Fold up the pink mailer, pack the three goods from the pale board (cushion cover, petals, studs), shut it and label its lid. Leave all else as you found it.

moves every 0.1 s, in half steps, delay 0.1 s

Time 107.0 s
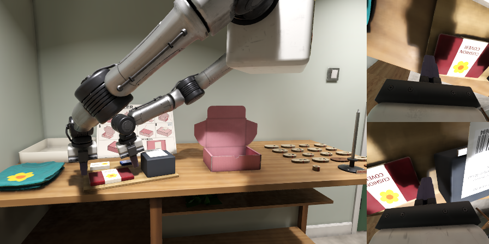C508 R448577474518596523589474537000e505500502 L405578454495599513591500542000e450502384

R499526499 L500526500
R497516497 L503516503
R494510500 L503510503
R493506499 L506506503
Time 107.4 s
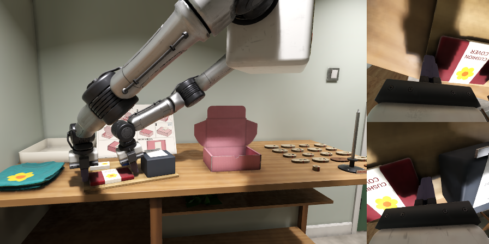C508 R448582474518596523589474537000e505502498 L405583454494599513591500542000e452504388

R491504495 L509504505
R490502493 L510502504
R490502493 L510502504
L510502504500502500500
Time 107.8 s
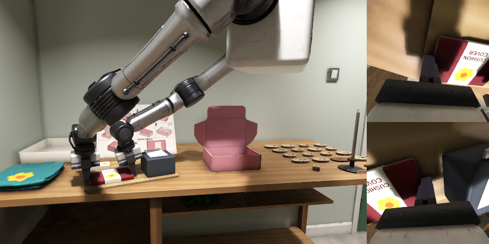C508 R447583473518595523589474537000e504502495 L406583455494599513591500542000e453504388

hold
hold
R493480499500496503500 L510480501501496499500
R492456503500492503500e494476533 L513456498501492499500
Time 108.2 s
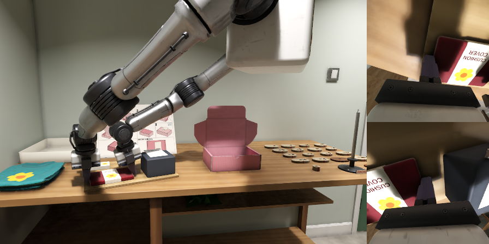C508 R446583473518595524589474537000e503502495 L406583455493599512591501542000e453504388

R492424509500486503500e494462555 L518426493501486499500
R495404511499480501500e499456565 L525408491503480497500
R506394511499476501500e503454569 L539400488501476496500
R517400508499476501500e507454568 L552406486500476497500e482484438
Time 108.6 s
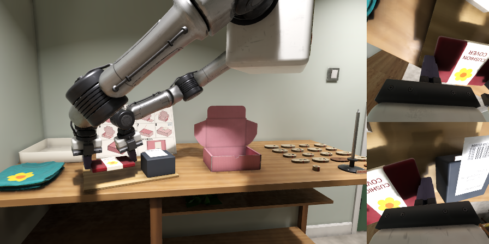C508 R447568475515595526584474548000e503496505 L409568452491599512585501553000e449503377

R536422506499476501500 L572426486500476497500
R554444504499476501500 L590448484501478499500
R574470501499478501500 L610474483503478497500
R583486499499478501500 L623490482503478497500
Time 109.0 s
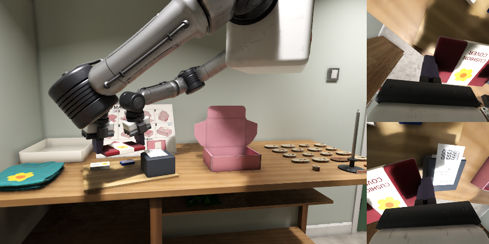C508 R456553477510596528574474562000e507490518 L423554448489599510574502567000e447502365

R588496498500478500500 L627498483501476496500
R589496497499476501500e538498542 L627500483501478496500
R588498495499476501500e538496539 L626500484500478497500e535534484
R586496494499478501500e538498536 L626500484501478499500e538536489
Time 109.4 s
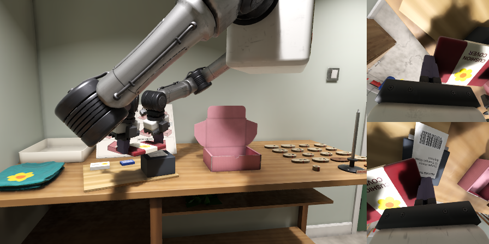C508 R474553477505595529562474574000e516490528 L447553443488599509562501578000e453509358

R586498494497478500500e537502530 L627498486501478499500e544540495
R585498492497478500500 L626500484503478497500e548544499
R569498494499482501500 L604498489503482497500
R549498495499488501500 L578498494503486497500
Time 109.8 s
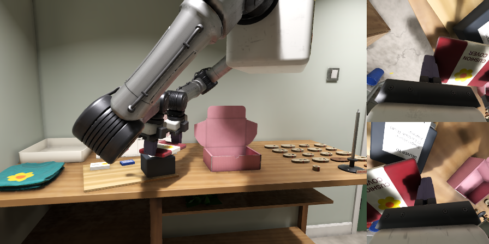C508 R490553477501595530551474582000e524489535 L468553439486599506550501587000e461516356

R524496492499494501500 L542498499
L518498504
R497498494
hold
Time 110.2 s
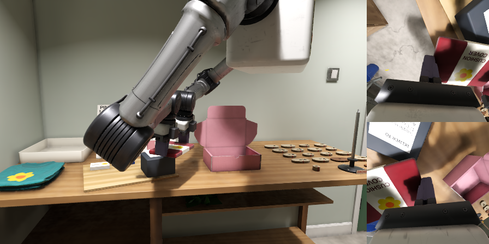C508 R497553477499595530546474585000e527490537 L478553437486599506544501590000e465520356

R497498494
hold
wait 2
B500500498
B500500496
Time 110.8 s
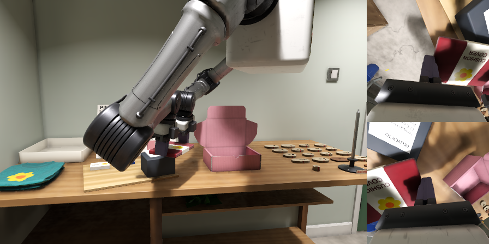C508 R497553477499595530546473585000e527490537 L478553437487599506544501590000e465520356

B500500493
B500500491
B500500489
B500500487
